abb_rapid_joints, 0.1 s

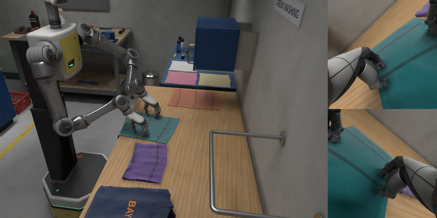R joints 11 17 -41 106 -10 -81 55, 553 -137 822, 0 0 -100, 99 -15 0, 38, tips 14 24 134, 25 78 135, 6 78 135, -12 78 131. L joints 47 36 -85 103 12 -66 88, 590 64 823, 0 0 -100, -99 15 0, 37, tips 14 -24 134, 25 -77 135, 6 -78 135, -12 -78 131. Torso joints 826. Base. Camera 877 -1391 1749, -12 85 -51, 99 14 1
T_ROB_R: MoveAbsJ [11.3,16.9,-40.5,106.0,-10.0,-80.9,54.9], vmax, fine, tool0;
T_ROB_R: g_MoveTo 37.7;
T_ROB_R: Set_thumb [14.2,23.8,134.0];
T_ROB_R: Set_index [25.0,77.8,135.5];
T_ROB_R: Set_middle [6.3,77.6,135.3];
T_ROB_R: Set_ring [-11.5,78.3,131.3];
T_ROB_L: MoveAbsJ [47.4,36.2,-85.2,102.6,11.7,-65.8,87.6], vmax, fine, tool0;
T_ROB_L: g_MoveTo 37.4;
T_ROB_L: Set_thumb [14.2,-24.0,133.9];
T_ROB_L: Set_index [24.7,-77.4,135.3];
T_ROB_L: Set_middle [6.4,-77.8,135.2];
T_ROB_L: Set_ring [-11.6,-78.0,131.3];
Set_torso [825.6];
Set_base [0.0,0.0,0.0];

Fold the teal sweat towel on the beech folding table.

T_ROB_R: MoveAbsJ [11.0,16.8,-40.6,105.3,-10.3,-80.0,55.2], vmax, fine, tool0;
T_ROB_R: g_MoveTo 37.2;
T_ROB_R: Set_thumb [14.7,23.7,134.0];
T_ROB_R: Set_index [25.0,77.9,135.5];
T_ROB_L: MoveAbsJ [46.9,35.8,-85.3,101.7,11.1,-65.2,87.7], vmax, fine, tool0;
T_ROB_L: g_MoveTo 37.3;
T_ROB_L: Set_thumb [13.7,-23.9,133.9];
T_ROB_L: Set_index [24.6,-77.5,135.3];
T_ROB_L: Set_middle [6.3,-78.2,135.2];
T_ROB_L: Set_ring [-11.6,-78.1,131.2];
